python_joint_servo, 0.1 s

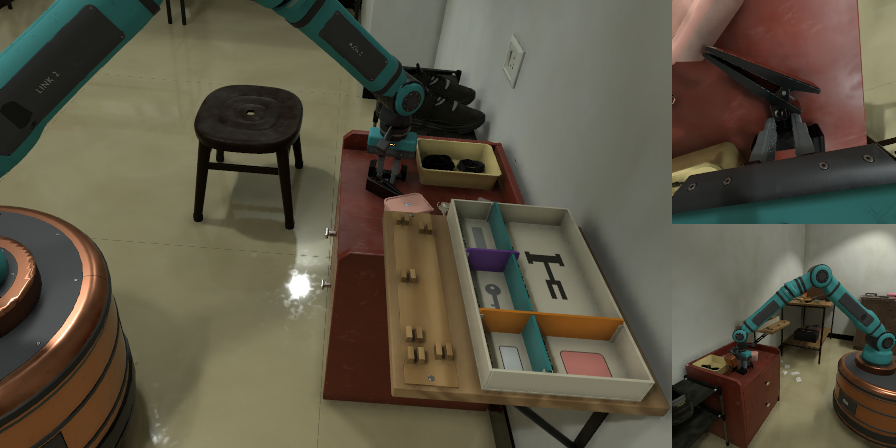R joints -30 45 85 0 49 -53, 839 457 473, 0 0 -100, -99 11 0, 22. Base. Camera 691 -646 1209, 3 78 -63, 100 3 8
arm.servo_j([-0.530, 0.790, 1.490, 0.003, 0.855, -0.928])
arm.gripper.move(0.022)
base.move(0.000, 0.000, 0.000)

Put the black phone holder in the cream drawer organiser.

arm.servo_j([-0.529, 0.753, 1.483, 0.003, 0.898, -0.929])
arm.gripper.move(0.000)
